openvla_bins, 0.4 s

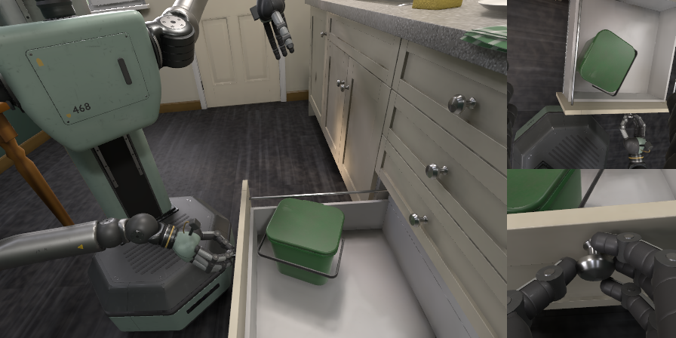R -72 233 706, 91 35 21, -3 58 -82, 28, tips 0 -20 144, 23 9 143, 0 25 147, -23 14 145. L 93 -346 732, 42 87 26, -3 30 -95, 126, tips 0 76 145, 23 -74 147, 0 -74 147, -23 -74 147. Camera 810, -10 -81 -57

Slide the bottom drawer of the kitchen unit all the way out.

118 128 129 128 128 128 27 128 128 128 128 128 128 128 128 128 128 128 128 128 128 128 128 128 128 255 128 128 128 128 128 128 128 128 128 128 128 128
